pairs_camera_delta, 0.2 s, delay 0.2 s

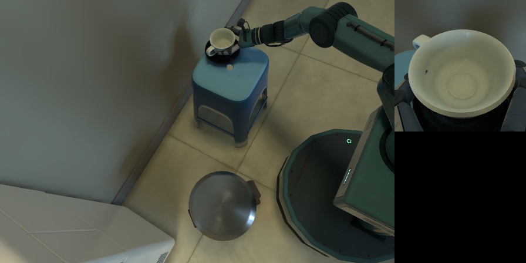R 98 -345 1010, -87 0 50, 19 -93 32, 80, tips 0 -46 123, 10 50 124, -10 47 123. Camera 1357, -12 -33 -93

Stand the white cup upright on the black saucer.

position x=+0 y=+2 z=+4 rotation rx=+0.1 ry=+0.1 rz=+0.1 grip=-15 thumb thumb_x=+0 thumb_y=+28 thumb_z=-3 index index_x=+0 index_y=-21 index_z=+1 middle middle_x=+0 middle_y=-25 middle_z=-1
